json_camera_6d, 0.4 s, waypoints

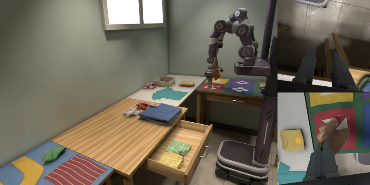R 876 -442 2085, 1 84 55, 87 27 -42, 3. L 633 -70 1645, 7 94 32, -53 31 -79, 31. Base. Camera 1485, -7 -94 -32
{"right": {"position": [0.876, -0.442, 2.085], "rotation": [0.500, -0.478, 0.722, 0.866, 0.268, -0.423], "gripper": 0.003}, "left": {"position": [0.633, -0.070, 1.645], "rotation": [0.847, 0.118, -0.518, -0.527, 0.310, -0.791], "gripper": 0.031}, "base": [0.000, 0.000, 0.000]}

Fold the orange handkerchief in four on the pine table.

{"right": {"position": [0.876, -0.441, 2.085], "rotation": [0.501, -0.478, 0.722, 0.865, 0.269, -0.423], "gripper": 0.000}, "left": {"position": [0.633, -0.071, 1.645], "rotation": [0.847, 0.118, -0.518, -0.527, 0.310, -0.791], "gripper": 0.031}, "base": [0.000, 0.000, 0.000]}
